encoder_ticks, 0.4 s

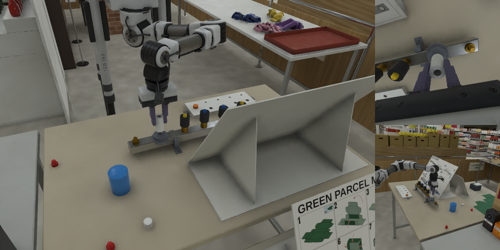R joints -45 99 83 104 80 94 121, 726 -66 971, 1 0 -100, -2 -100 0, 27. Torso joints 622. Base. Camera 1413 -265 1482, -73 32 -60, 39 92 2
1535,3171,2995,3233,2960,3120,3424,27,622,0,0,2048

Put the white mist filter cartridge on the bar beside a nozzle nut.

1534,3165,3004,3238,2968,3113,3421,18,622,0,0,2048
